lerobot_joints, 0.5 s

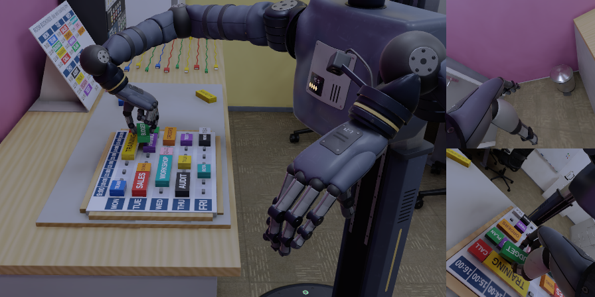R joints 73 66 -83 94 -71 109 48, 393 -378 79, 0 -1 -100, -95 30 0, 16, tips 15 26 124, 15 68 125, 7 45 63, -10 42 56, -22 41 51. L joints 75 86 -50 126 81 -82 39, 440 360 276, 0 0 -100, -100 0 0, 96, tips 15 12 123, 21 -106 124, 4 -106 125, -13 -107 122, -28 -104 102. Torso joints 656. Base. Camera 790 743 638, -44 -77 -46, -88 48 3
{"right_j1.pos": 73.4, "right_j2.pos": 66.2, "right_j3.pos": -82.5, "right_j4.pos": 93.9, "right_j5.pos": -70.6, "right_j6.pos": 108.7, "right_j7.pos": 48.2, "right_grip.pos": 16, "right_thumb_x.pos": 15.1, "right_thumb_y.pos": 25.7, "right_thumb_z.pos": 123.9, "right_index_x.pos": 14.6, "right_index_y.pos": 67.6, "right_index_z.pos": 125.2, "right_middle_x.pos": 6.8, "right_middle_y.pos": 45.4, "right_middle_z.pos": 62.7, "right_ring_x.pos": -10.3, "right_ring_y.pos": 42.2, "right_ring_z.pos": 56.1, "right_little_x.pos": -21.6, "right_little_y.pos": 41.4, "right_little_z.pos": 50.8, "left_j1.pos": 75.1, "left_j2.pos": 86.5, "left_j3.pos": -50.4, "left_j4.pos": 126.1, "left_j5.pos": 80.5, "left_j6.pos": -81.9, "left_j7.pos": 39.3, "left_grip.pos": 100, "left_thumb_x.pos": 15.1, "left_thumb_y.pos": 12.0, "left_thumb_z.pos": 123.1, "left_index_x.pos": 21.1, "left_index_y.pos": -105.7, "left_index_z.pos": 124.2, "left_middle_x.pos": 4.0, "left_middle_y.pos": -106.2, "left_middle_z.pos": 125.3, "left_ring_x.pos": -12.5, "left_ring_y.pos": -106.9, "left_ring_z.pos": 121.5, "left_little_x.pos": -28.1, "left_little_y.pos": -104.4, "left_little_z.pos": 102.2, "t1.pos": 655.9, "forward.pos": 0.0, "left.pos": 0.0, "turn_left.pos": 0.0}

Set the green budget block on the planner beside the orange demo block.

{"right_j1.pos": 74.7, "right_j2.pos": 46.0, "right_j3.pos": -80.9, "right_j4.pos": 78.6, "right_j5.pos": -68.1, "right_j6.pos": 105.1, "right_j7.pos": 61.5, "right_grip.pos": 0, "right_thumb_x.pos": 16.0, "right_thumb_y.pos": 38.5, "right_thumb_z.pos": 121.0, "right_index_x.pos": 16.5, "right_index_y.pos": 54.6, "right_index_z.pos": 122.0, "right_middle_x.pos": 6.9, "right_middle_y.pos": 45.0, "right_middle_z.pos": 63.0, "right_ring_x.pos": -10.6, "right_ring_y.pos": 42.5, "right_ring_z.pos": 55.8, "right_little_x.pos": -21.2, "right_little_y.pos": 41.4, "right_little_z.pos": 50.8, "left_j1.pos": 75.1, "left_j2.pos": 86.5, "left_j3.pos": -50.4, "left_j4.pos": 126.2, "left_j5.pos": 80.6, "left_j6.pos": -81.9, "left_j7.pos": 39.4, "left_grip.pos": 100, "left_thumb_x.pos": 15.1, "left_thumb_y.pos": 12.0, "left_thumb_z.pos": 123.1, "left_index_x.pos": 21.1, "left_index_y.pos": -105.7, "left_index_z.pos": 124.2, "left_middle_x.pos": 4.0, "left_middle_y.pos": -106.2, "left_middle_z.pos": 125.3, "left_ring_x.pos": -12.5, "left_ring_y.pos": -106.9, "left_ring_z.pos": 121.5, "left_little_x.pos": -28.1, "left_little_y.pos": -104.4, "left_little_z.pos": 102.2, "t1.pos": 655.9, "forward.pos": 0.1, "left.pos": 0.0, "turn_left.pos": 0.0}
